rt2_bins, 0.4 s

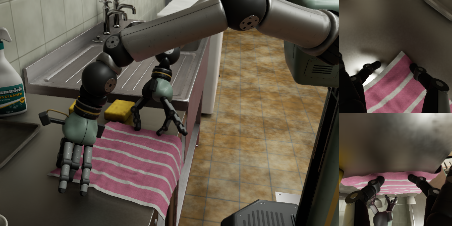R 549 351 22, 12 58 -80, -98 19 -1, 49, tips 0 -33 145, 23 103 129, 0 34 146, -23 103 129. L 703 597 25, 33 27 -91, 53 -85 -6, 60, tips 0 39 145, 23 -102 129, 0 -39 147, -23 -102 129. Camera 381 1247 529, 11 -89 -45, -99 -14 4

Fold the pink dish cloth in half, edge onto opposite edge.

0 133 127 128 128 128 128 227 128 139 125 128 122 133 128 107 122 128 123 132 134 128 127 129 124 125 130 128 128 128 128 128 128 128 128 128 128 128 128
